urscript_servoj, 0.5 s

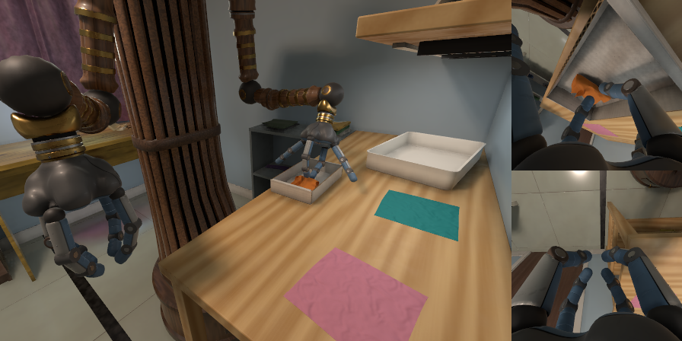R joints -20 -17 50 118 17 -97 -69, 410 -485 889, 18 0 -98, 68 72 12, 33, tips 0 -26 179, 26 0 179, 0 26 178, -26 0 179. L joints -39 -13 35 108 35 -92 -85, 464 137 837, 3 -47 -88, 4 88 -47, 20, tips 0 19 178, 146 0 158, 0 -20 179, -146 0 158. Torso joints 546. Base. Camera 825 -540 1178, -62 68 -40, 75 66 -4
servoj([-0.3543, -0.2985, 0.8674, 2.0638, 0.3053, -1.6948, -1.2104]) # right
rq_move(212) # right
set_thumb([0.000, -0.026, 0.179]) # right
set_index([0.026, 0.000, 0.179]) # right
set_middle([0.000, 0.026, 0.178]) # right
set_ring([-0.026, 0.000, 0.179]) # right
servoj([-0.6853, -0.2310, 0.6182, 1.8765, 0.6169, -1.6018, -1.4780]) # left
rq_move(229) # left
set_thumb([0.000, 0.019, 0.178]) # left
set_index([0.146, 0.000, 0.158]) # left
set_middle([0.000, -0.020, 0.179]) # left
set_ring([-0.146, 0.000, 0.158]) # left
set_torso([0.546])
set_base([0.000, 0.000, 0.0000])

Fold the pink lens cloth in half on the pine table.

servoj([-0.6720, -0.2248, 0.6360, 1.9636, 0.6227, -1.6939, -1.4504]) # left
set_index([0.145, 0.000, 0.158]) # left
set_middle([0.000, -0.021, 0.179]) # left
set_ring([-0.145, 0.000, 0.158]) # left
set_base([0.000, 0.000, -0.0002])
